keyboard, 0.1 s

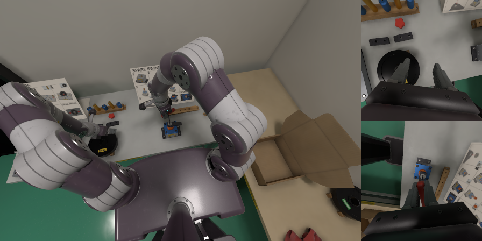R -86 631 360, 0 100 0, -55 0 84, 17. L -418 727 312, 6 92 38, 99 -1 -15, 60. Base. Camera 899, 0 89 46, 100 0 0

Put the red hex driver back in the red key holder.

R> f1 w1 e1 x17
